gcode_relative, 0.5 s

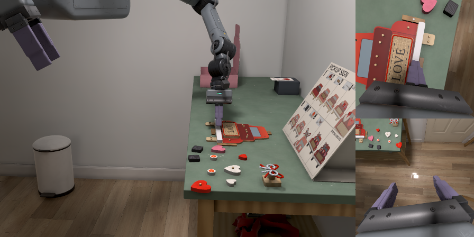R 353 -401 361, 32 30 -90, 70 -71 1, 94. L 337 318 39, 20 -32 -93, -85 -53 0, 0. Camera 953 -816 456, -55 78 -30, 82 58 0

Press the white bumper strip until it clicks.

T1 G91 G1 X0.0 Y0.3 Z0.0
T2 G91 G1 X-43.8 Y69.7 Z2.9 A0.0 B0.0 C0.0 S24.0
